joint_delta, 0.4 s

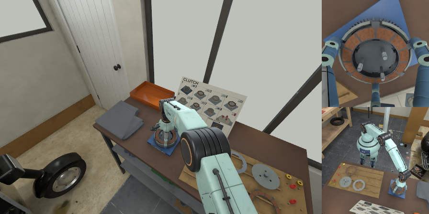R joints -47 69 49 -3 59 17, 460 504 57, 0 1 -100, 86 51 0, 140, tips 0 -78 148, 67 39 148, -67 40 148. Torso joints 321. Base. Camera 36 256 776, 59 40 -70, 56 -83 0

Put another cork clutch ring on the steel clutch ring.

R500513496500491500485t500514504i479488505m520489505 B500500500
